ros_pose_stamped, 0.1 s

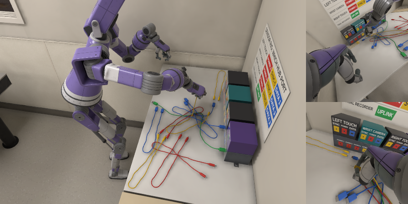R 615 -111 76, 13 30 -94, 92 -38 0, 0, tips 18 36 106, 19 56 107, 7 44 63, -10 43 56. L 421 153 169, -2 -17 -98, -89 45 -6, 14, tips 17 -26 107, 17 -68 108, 6 -43 74, -10 -40 66. Base. Camera 304 -1153 1041, 2 72 -69, 100 -6 -3
right_pose: {position: {x: 0.6150, y: -0.1105, z: 0.0759}, orientation: {x: -0.819, y: -0.548, z: -0.140, w: 0.092}}
right_gripper: {position: 0.0000}
right_thumb: {thumb_x: 0.0182, thumb_y: 0.0360, thumb_z: 0.1056}
right_index: {index_x: 0.0186, index_y: 0.0558, index_z: 0.1075}
right_middle: {middle_x: 0.0066, middle_y: 0.0445, middle_z: 0.0629}
right_ring: {ring_x: -0.0100, ring_y: 0.0426, ring_z: 0.0562}
left_pose: {position: {x: 0.4206, y: 0.1530, z: 0.1692}, orientation: {x: 0.520, y: -0.850, z: 0.070, w: 0.052}}
left_gripper: {position: 0.0143}
left_thumb: {thumb_x: 0.0170, thumb_y: -0.0263, thumb_z: 0.1066}
left_index: {index_x: 0.0173, index_y: -0.0679, index_z: 0.1079}
left_middle: {middle_x: 0.0062, middle_y: -0.0434, middle_z: 0.0743}
left_ring: {ring_x: -0.0099, ring_y: -0.0400, ring_z: 0.0657}
base: {forward: 0.0000, left: 0.0000, turn_left: 0.000}

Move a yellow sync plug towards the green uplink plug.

right_pose: {position: {x: 0.5608, y: -0.0753, z: 0.0867}, orientation: {x: -0.761, y: -0.627, z: -0.128, w: 0.107}}
right_gripper: {position: 0.0003}
right_thumb: {thumb_x: 0.0208, thumb_y: 0.0568, thumb_z: 0.0915}
right_index: {index_x: 0.0237, index_y: 0.0358, index_z: 0.0928}
right_middle: {middle_x: 0.0066, middle_y: 0.0440, middle_z: 0.0635}
right_ring: {ring_x: -0.0100, ring_y: 0.0422, ring_z: 0.0563}
left_pose: {position: {x: 0.4207, y: 0.1531, z: 0.1692}, orientation: {x: 0.520, y: -0.850, z: 0.070, w: 0.052}}
left_gripper: {position: 0.0141}
left_thumb: {thumb_x: 0.0168, thumb_y: -0.0263, thumb_z: 0.1058}
left_middle: {middle_x: 0.0062, middle_y: -0.0436, middle_z: 0.0738}
left_ring: {ring_x: -0.0105, ring_y: -0.0401, ring_z: 0.0653}
base: {forward: 0.0002, left: 0.0000, turn_left: 0.000}
